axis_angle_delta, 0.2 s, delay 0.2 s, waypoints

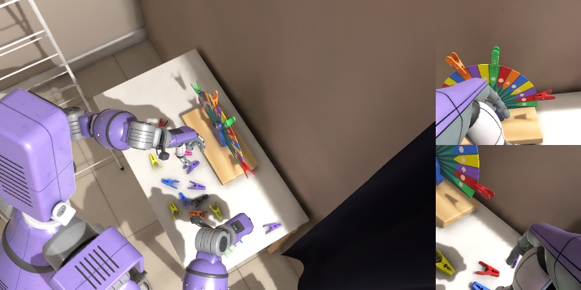R 420 -306 114, 0 -1 -100, 98 -20 0, 22, tips 15 21 124, 15 73 125, 6 43 74, -10 40 66. L 484 -68 205, -1 -42 -91, -100 2 0, 28, tips 15 -17 124, 15 -76 125, 6 -43 74, -10 -40 66. Base. Camera 163 -423 1462, 29 24 -93, 68 -73 3

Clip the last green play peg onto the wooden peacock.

right position: -4.4 -3.3 -3.7; rotation: 0.97 -0.15 0.17 21.4; gripper: 2.2; thumb: 0.0 -0.1 0.0; index: 0.0 0.0 0.0; middle: 0.0 0.0 -0.1; ring: 0.0 0.0 -0.1
left position: -3.7 0.4 -10.2; rotation: 0.28 0.06 0.96 22.8; gripper: 2.8; thumb: 0.0 0.0 0.0; index: 0.0 0.0 0.0; middle: 0.0 0.0 0.0; ring: 0.0 0.0 0.0
base: 0.0 0.0 0.0
